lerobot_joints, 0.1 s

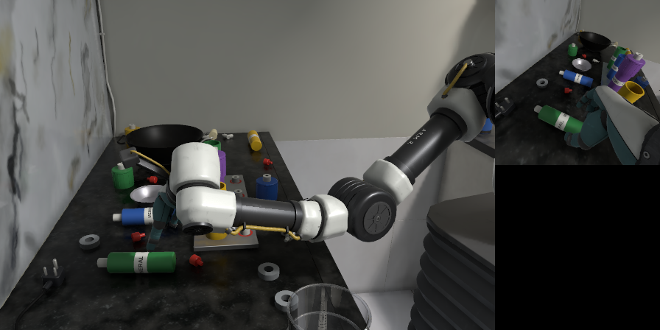R joints 52 -7 59 -47 -96 107, 644 -285 87, 39 -9 -92, -24 -97 -1, 37, tips 15 11 124, 15 83 126, 7 43 75, -9 41 66, -21 39 60. Torso joints 323. Base. Camera 687 415 503, -29 -88 -37, -95 31 0
{"j1.pos": 51.9, "j2.pos": -7.5, "j3.pos": 58.7, "j4.pos": -47.4, "j5.pos": -96.3, "j6.pos": 107.0, "grip.pos": 39, "thumb_x.pos": 15.0, "thumb_y.pos": 10.8, "thumb_z.pos": 124.3, "index_x.pos": 15.2, "index_y.pos": 82.8, "index_z.pos": 125.7, "middle_x.pos": 6.5, "middle_y.pos": 43.4, "middle_z.pos": 74.5, "ring_x.pos": -9.5, "ring_y.pos": 40.6, "ring_z.pos": 65.6, "little_x.pos": -21.3, "little_y.pos": 39.0, "little_z.pos": 60.0, "t1.pos": 322.7, "forward.pos": 0.0, "left.pos": 0.0, "turn_left.pos": 0.0}

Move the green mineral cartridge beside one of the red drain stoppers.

{"j1.pos": 50.2, "j2.pos": -7.9, "j3.pos": 56.4, "j4.pos": -49.5, "j5.pos": -93.9, "j6.pos": 113.4, "grip.pos": 39, "thumb_x.pos": 15.0, "thumb_y.pos": 10.7, "thumb_z.pos": 124.3, "index_x.pos": 14.5, "index_y.pos": 82.4, "index_z.pos": 125.6, "middle_x.pos": 6.5, "middle_y.pos": 43.5, "middle_z.pos": 74.7, "ring_x.pos": -9.5, "ring_y.pos": 40.6, "ring_z.pos": 65.7, "little_x.pos": -21.1, "little_y.pos": 39.0, "little_z.pos": 60.2, "t1.pos": 322.7, "forward.pos": 0.0, "left.pos": 0.0, "turn_left.pos": 0.0}
